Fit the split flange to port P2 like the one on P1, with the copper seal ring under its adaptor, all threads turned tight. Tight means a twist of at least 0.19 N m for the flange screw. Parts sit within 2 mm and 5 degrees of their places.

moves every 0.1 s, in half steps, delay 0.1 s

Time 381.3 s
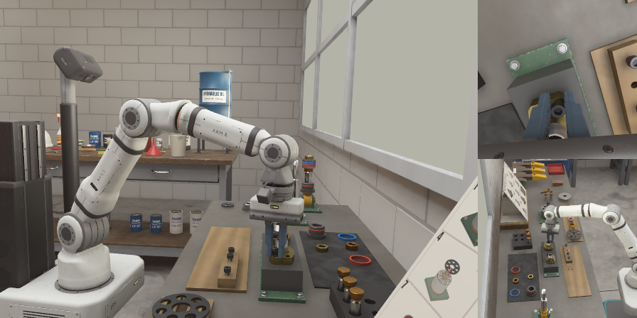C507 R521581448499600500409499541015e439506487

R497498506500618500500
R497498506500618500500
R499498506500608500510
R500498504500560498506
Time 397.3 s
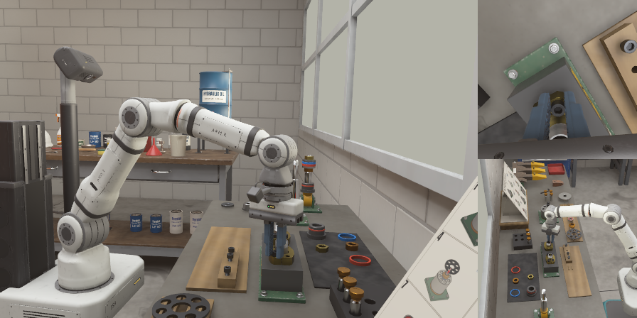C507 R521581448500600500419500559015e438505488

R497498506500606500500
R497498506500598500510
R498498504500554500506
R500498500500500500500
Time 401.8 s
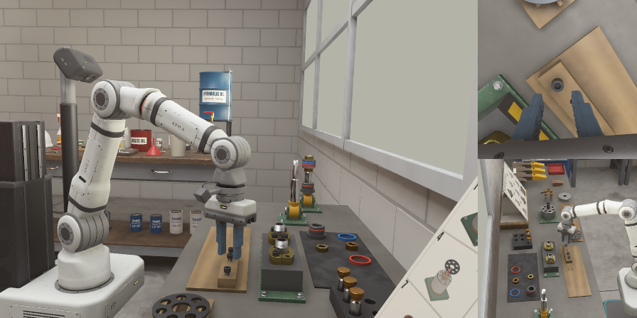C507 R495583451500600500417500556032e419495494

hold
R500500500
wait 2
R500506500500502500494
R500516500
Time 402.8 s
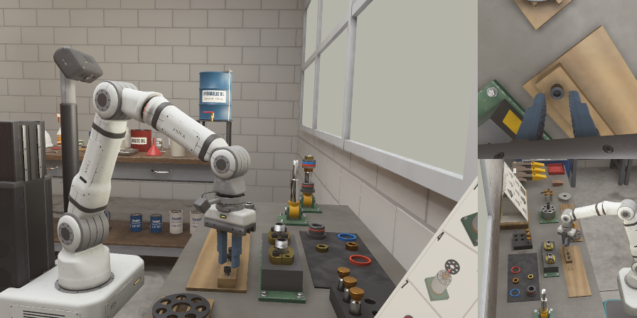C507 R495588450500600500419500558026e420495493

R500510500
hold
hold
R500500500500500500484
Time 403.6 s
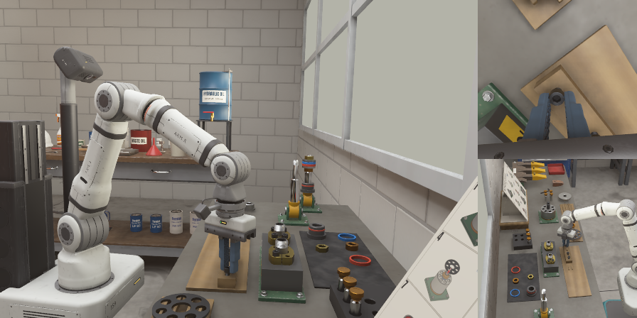C507 R496591450500600500419500558015e421496493

R500498500500500500494
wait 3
R500490500
R500478502
R500456502
R500438500500498500500
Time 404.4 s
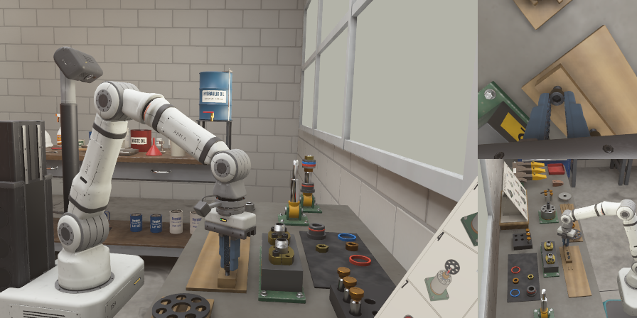C507 R496589451500600500419500558015e420495493

R502416502500488500500
R511400505500474500500
R525392511500460500500
R540396516500452500500
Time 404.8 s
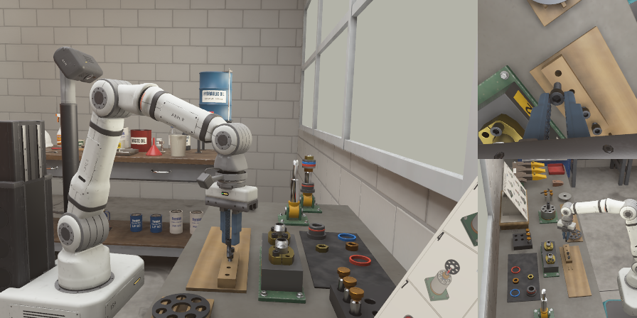C507 R497572451500600500414500550015e417494496

R561412524500446500500
R580434530500440502500
R594468536500440502500
R601504537500442500500
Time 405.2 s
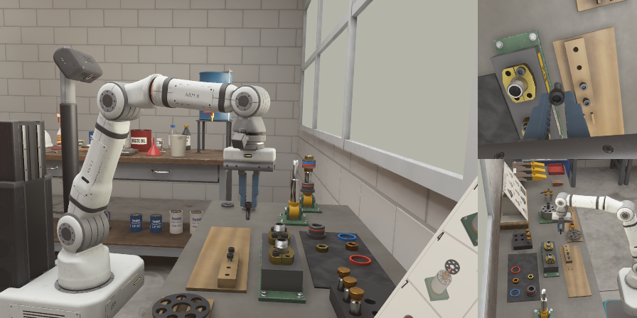C507 R509553456500600500401500514015e424496495

R588546535500446498500
R569576527502454498500
R540580514502468500500
R517570504500480500500
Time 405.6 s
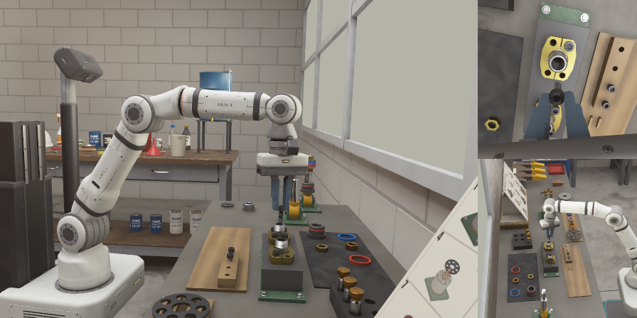C507 R526560463500600500403500475015e439504494

R504548502
R500526502
R500512500
hold
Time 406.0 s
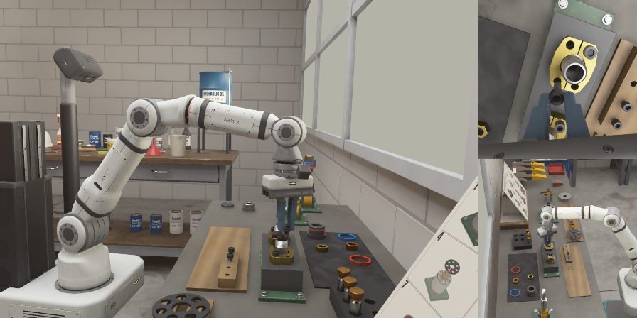C507 R529571464500600500406500467015e441506494

hold
R500500500
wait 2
R498502500502500498500
R498506500502500496500
R498512498502500496500
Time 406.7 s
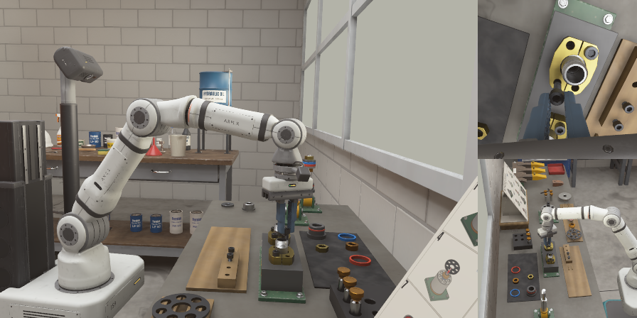C507 R529572464500600500406500467015e441505494

R500518500
R500524500
R500524500
R500522500
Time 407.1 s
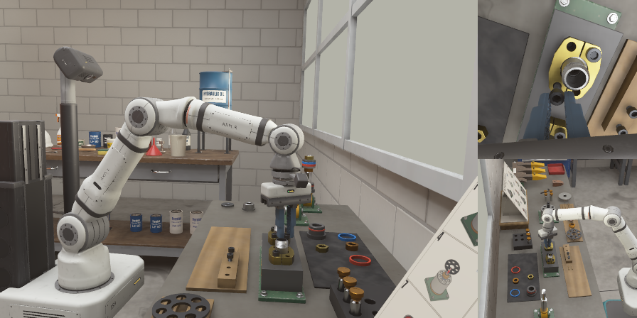C507 R529576464502600501406502467015e440505494

R500518500
R500514500
R500508500
R500506500
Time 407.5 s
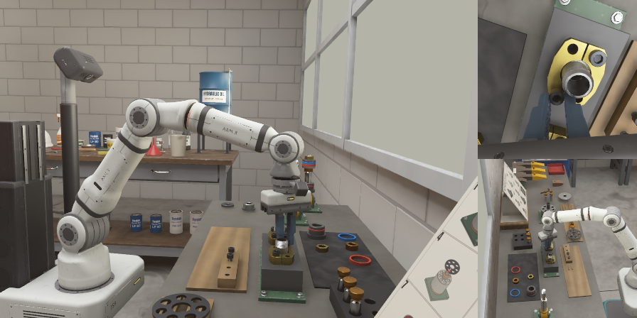C507 R529580464502600501406502467015e441505494

hold
hold
R500504500500508502500
R500502500498524504500
R502500500498560504500
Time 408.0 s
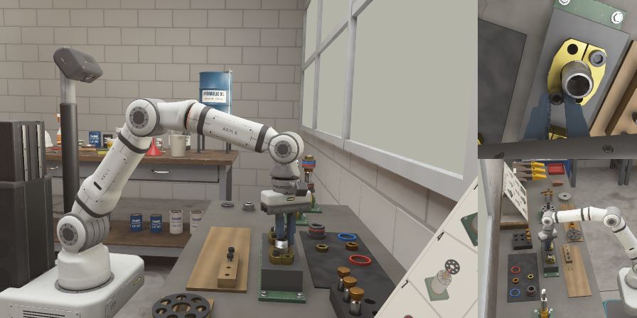C507 R529580464502600501405502469015e441506494

R506500499500594504500
R506500499500612502500
R506500497500616500500
R506500497500616500500
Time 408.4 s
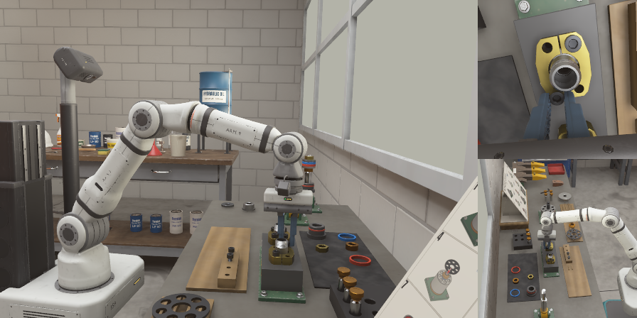C507 R530580464499600500404499527015e443507493

R506500495500614500500
R503500494500614500500
R503500494500606500510
R502500496500560500506
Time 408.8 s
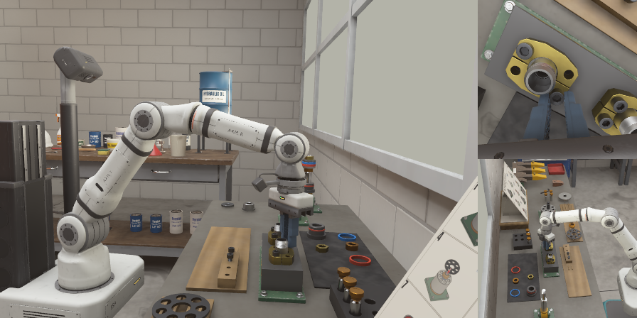C507 R531580463499600500456500590015e444508493

R502500500500502498500
R500502502500444500500
R497502506500406500500
R497502506500388500500
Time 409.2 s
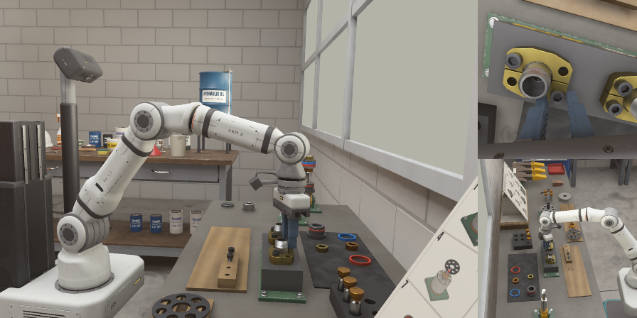C507 R531580463500600500464500593021e444508493

R495500507500386500500
R494500505500386500500
R492500503500384498500
R490500503500384498500
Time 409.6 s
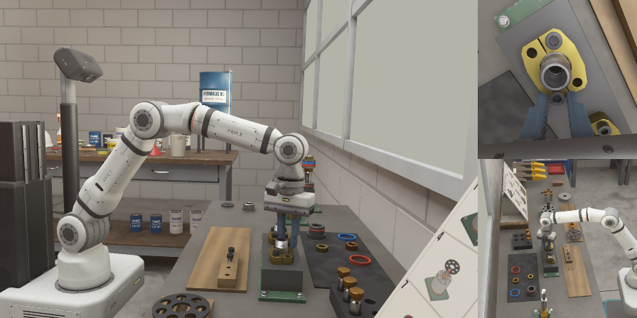C507 R530581464500600500407500538021e443507493

R492500501498394500491
hold
R500500500500500500500
R504500500502558500500
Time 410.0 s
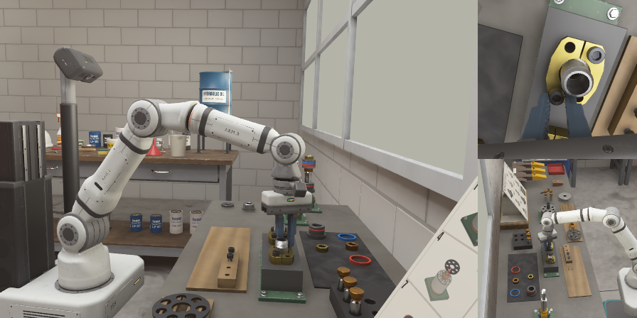C507 R529581464500600499404500471016e442506494

R506500499502598500500
R508500499500616500495
R508500497500618500500
R508500495500618500500
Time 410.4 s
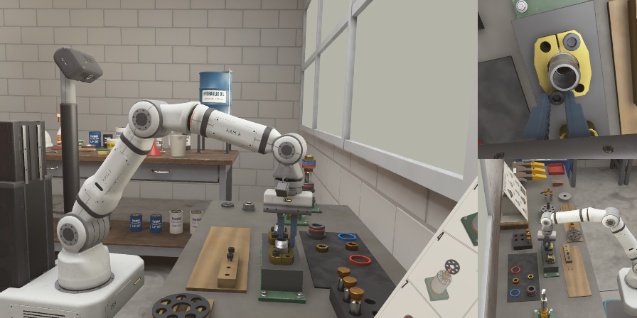C507 R530581464500600500405500530016e443507494

R505500493500620500500
R505500493500620500500
R503500492502610500510
R502500496500562500505
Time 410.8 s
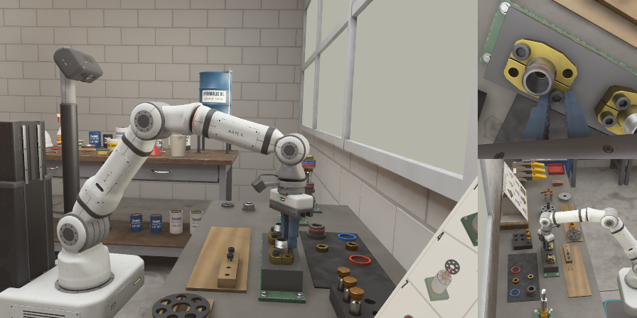C507 R531581463500600500461500592016e444508493

R500500500500502500500
R498500504500442500500
R497500506500402500500
R495500507500384500500
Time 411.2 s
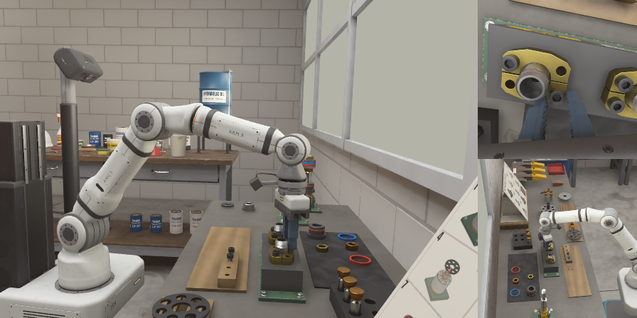C507 R531581463500600500470500595021e444508493

R495498507500382500500
R492498505500382500500
R492500505500380500500
R490500501500380500500
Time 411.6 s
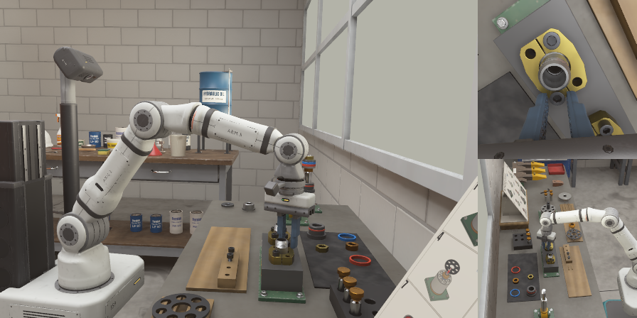C507 R530581464500600500409500541021e443507493

R492500499500388500500
R494498499500430500500
R498500500500474500500
R500500500
